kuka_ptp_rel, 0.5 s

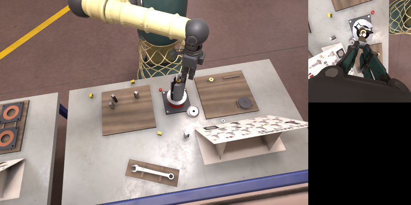R joints 130 21 70 87 -53 -89 -1, 728 21 303, 0 0 -100, -87 49 0, 13. Torso joints 508. Base. Camera 1200 -153 993, -46 1 -89, 13 99 -6

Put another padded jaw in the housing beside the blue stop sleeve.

PTP_REL {A1 -1.57, A2 0.89, A3 -0.57, A4 2.66, A5 -1.52, A6 3.15, A7 1.17}
GRIP(7.7)
